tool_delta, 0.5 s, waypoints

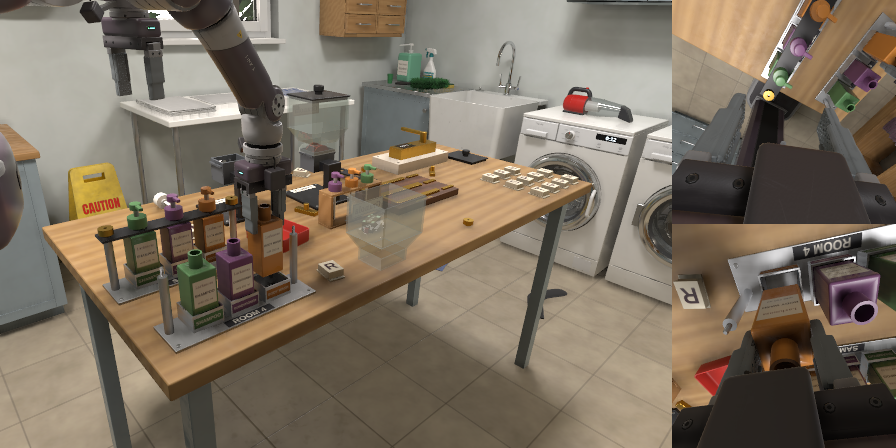R -122 366 833, 0 100 0, -74 0 -67, 50. L -355 141 901, 1 100 0, 88 -1 -47, 74. Base. Camera 521, 1 40 92, 100 -3 0

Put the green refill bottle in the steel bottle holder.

R507500503500500500494 L500499500 B500500500
